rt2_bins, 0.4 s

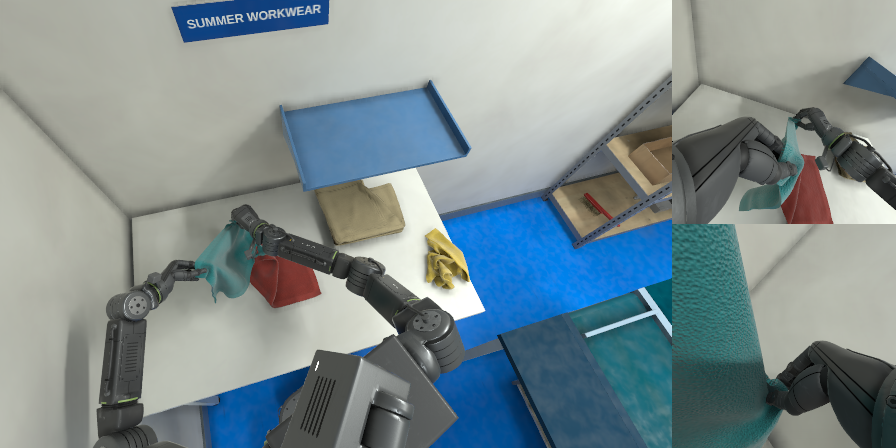R 729 -58 182, 60 12 -79, 78 14 61, 1, tips 16 26 105, 19 40 105, 6 39 106, -11 38 102, -23 47 92. L 572 105 301, -30 -84 -46, -92 13 36, 0, tips 14 -34 105, 19 -48 107, 4 -43 107, -10 -38 102, -23 -40 92. Base. Camera 119 49 1214, 35 -32 -88, -59 -80 6

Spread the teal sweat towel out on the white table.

0 128 128 129 128 128 128 255 128 128 128 128 128 128 128 128 128 128 128 128 128 128 128 128 128 129 128 128 128 255 128 128 128 128 128 128 128 128 128 128 128 128 128 128 128 128 128 128
